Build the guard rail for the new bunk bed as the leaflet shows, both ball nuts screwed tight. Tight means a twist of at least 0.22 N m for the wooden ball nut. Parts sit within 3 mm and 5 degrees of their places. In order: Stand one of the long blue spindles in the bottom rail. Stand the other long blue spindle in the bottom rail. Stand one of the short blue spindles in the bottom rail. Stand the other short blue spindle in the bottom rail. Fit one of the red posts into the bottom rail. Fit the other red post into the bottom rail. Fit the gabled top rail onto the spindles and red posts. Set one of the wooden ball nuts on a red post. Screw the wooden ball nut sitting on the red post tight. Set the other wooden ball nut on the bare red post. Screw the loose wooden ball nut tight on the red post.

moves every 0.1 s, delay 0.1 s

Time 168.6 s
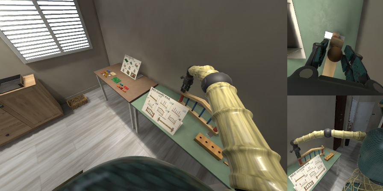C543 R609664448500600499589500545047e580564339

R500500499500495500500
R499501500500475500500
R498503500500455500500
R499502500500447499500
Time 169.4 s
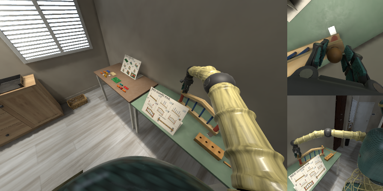C543 R608664448500600500505500600047e582564338

R500500500500448500500
R500500500500448499500
R500500500500448499500
R500500500500448500500e509502496
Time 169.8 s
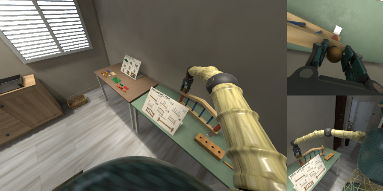C543 R608665448500600500433500574047e585564337

R500500499500447500500
R501500499500448500500
R500499500500448500500
R500500500500448500500
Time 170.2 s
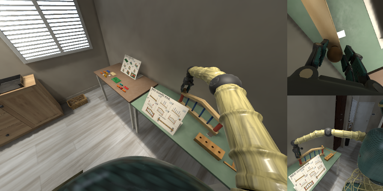C543 R608664448499600500400499504047e588565336

R500500500500448499500
R500501499500448499500
R499500499500448500500
R499500500500448500500
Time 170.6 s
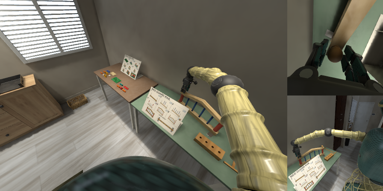C543 R608665447500600500427500432047e591566335

R500499500500448500500e508506498
R500500500500448499500
R501500500500448499500
R499500499500448500500
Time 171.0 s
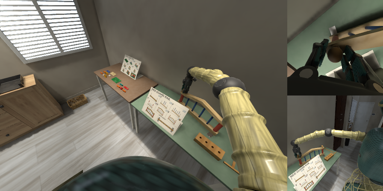C543 R608665448500600500497500400047e593568335

R499500500500448500500
R500500500500448500500
R500501500500449500460
R501500500500465500460
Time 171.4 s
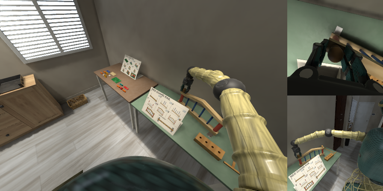C543 R608665448499600500568500427047e595570334

R500499500500487500460
R500499500500498499465
hold
hold
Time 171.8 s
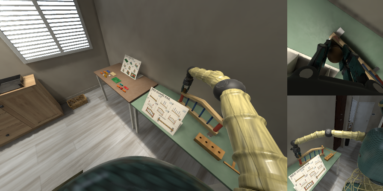C543 R608665448500600500582500443033e595570334

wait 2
R500499500500522500500
R499499500500544500500
R499499500500552500500
R499499500500552500500e500500500
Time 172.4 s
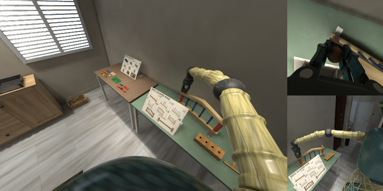C543 R608665448500600500560500420033e594570334

R499499500500552500500
R499499500500552501500
R499499500500552501500
R499498500500552500500
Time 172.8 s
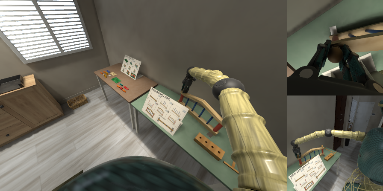C543 R608665448500600500486500401033e593569335

R499498500500552500500
R499498500500553501500
R499498500500553500500
R499498500501552500500
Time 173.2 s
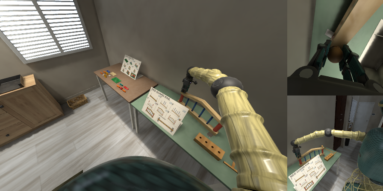C543 R608665448499600500420499440033e591568335

R499498500501552501500
R499498500500552501500
R499498500500552500500
R499498500500552501500
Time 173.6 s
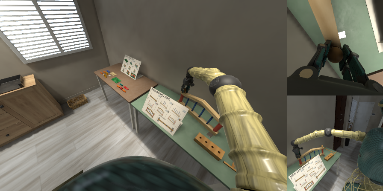C543 R608666448500600500401500515033e588566336

R499498500501552501500
R499498500501553500500
R499498500501553501500
R499498501501552501500
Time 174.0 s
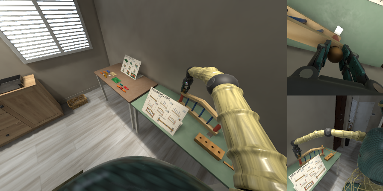C543 R608666447500600500441500581033e585565337

R499498501501553500500
R499498501501553500500
R499498500501552500500
R499498501501552500500
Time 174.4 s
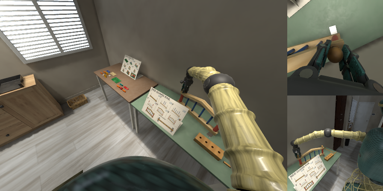C543 R608666447500600499516501599033e582565338

R499498501501552500500
R499498501501552500500
R500498500501539500500
R500498500501518500500
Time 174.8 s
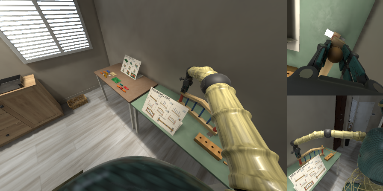C543 R608666447500600499581501559033e579566339

hold
hold
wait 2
R499497500
R500496500
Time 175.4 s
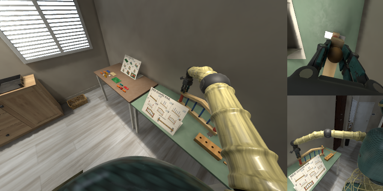C543 R608666447500600499589500545033e579565339

hold
hold
R499496500501500500514
hold
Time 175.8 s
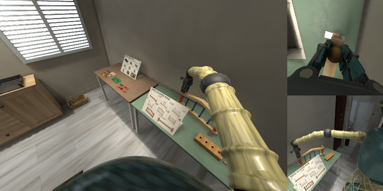C543 R608666447500600499589500545033e579565339

hold
hold
hold
R500501500500486500500
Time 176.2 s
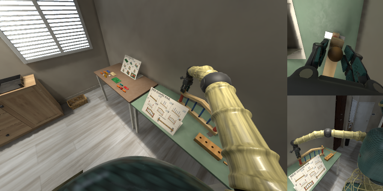C543 R608665448500600500589500545047e579564339

R500500500500465499500e509502499
R500499499500452499500
R501499499500449500500
R501499500500448500500
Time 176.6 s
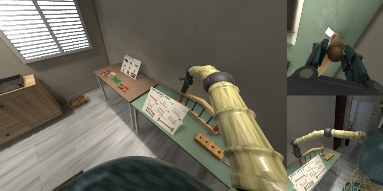C543 R608664448500600500553500585047e581563338

R500501500499448500500
R500500500500448499500
R500500500500448499500
R500499499500448500500
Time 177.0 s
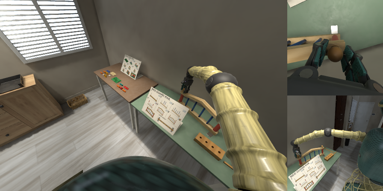C543 R608664448500600500477500597047e584564337

R500500499500448500500
R500500500500448500500
R500500500500448499500
R500500500500448499500
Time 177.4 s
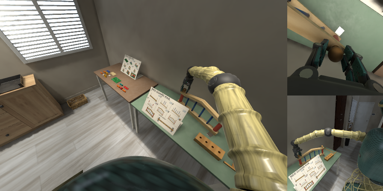C543 R608664447500600500415499553047e587564337

R500499500500448500500
R500500500499448500500
R500500500500448500500
R500501499500448500500
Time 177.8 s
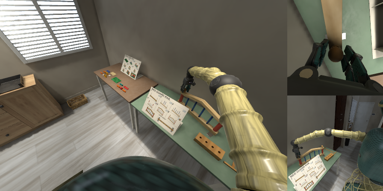C543 R608664448499600500403499477047e589566336

R500500499500447499500e509503497
R499500499500448499500
R500499500500448500500
R500499500500447500500
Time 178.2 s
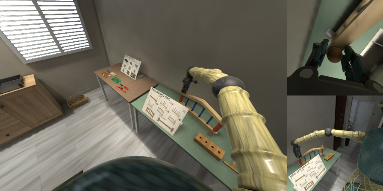C543 R608665448500600500448500415047e592567335

R500500500500448500500
R499500499500448500500
R499500500500448500500
R500500500500448499500
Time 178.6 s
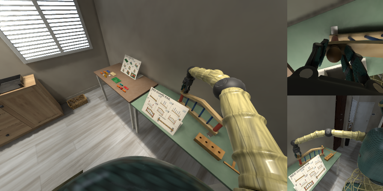C543 R608665447499600500524500403047e594569334

R500501500500448499500
R500500500500454500460
R500500499500474500460
R500499500500492500460
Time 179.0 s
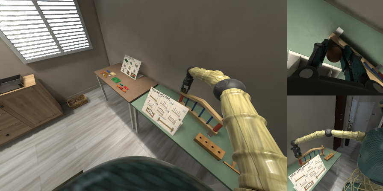C543 R608665448500600500581500441036e595570334

R500499500500499500490
R500499500500501500490
R500499499500501500490
hold
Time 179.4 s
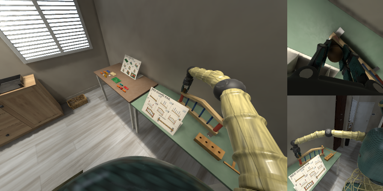C543 R608665448500600500582500443033e595570334

hold
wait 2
R500499500500522500500
R500499500500544500500e499501500
R500499500500552500500
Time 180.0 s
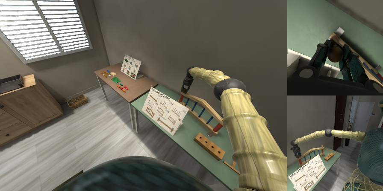C543 R608665448500600500575500433033e595570334

R500499500500552500500
R500499500500552500500
R500499499500552500500
R500499499501552500500
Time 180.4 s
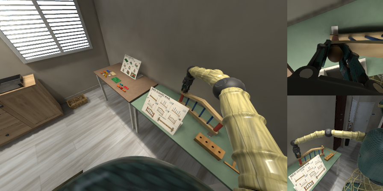C543 R608664448500600499505499400033e593569334

R500499499501553500500
R500499499500552500500
R500499500501552500500
R500499500501553500500
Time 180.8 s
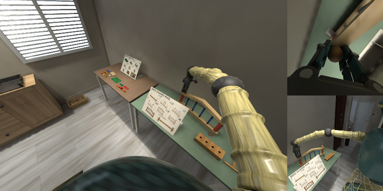C543 R608664448499600500433499426033e591567335

R500499500500552500500
R499499500500552500500
R499499500501552500500
R499499500500553500500e498496499
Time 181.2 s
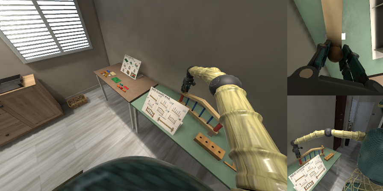C543 R608664448500600500400500495033e589566336

R499498499500552500500
R499498500501552501500
R499498500500552501500
R499498500500552501500
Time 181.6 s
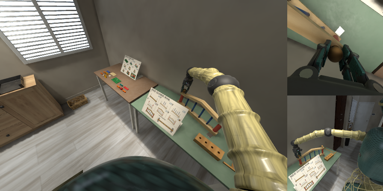C543 R608667447500600500426500568033e587566337

R499498500501552500500
R499498500501552500500
R499498500501553500500
R499498500501553500500
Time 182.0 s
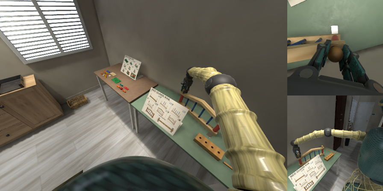C543 R608667447500600500496501600033e584566338

R499498501501553500500
R499498501501552500500
R499498501501552500500
R499498501501538500500
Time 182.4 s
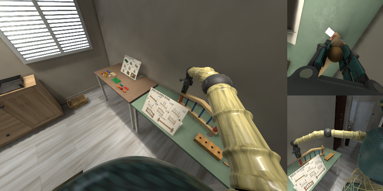C543 R608667447500600499568501573033e581566339

R499498501501517500500
R499498501501504500500
hold
R499498501501500500514
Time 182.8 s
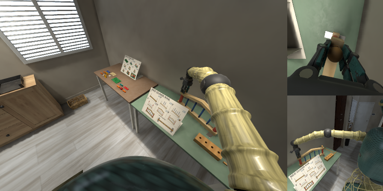C543 R608667447500600499589501545033e579566339

hold
hold
hold
R500500500500499500500
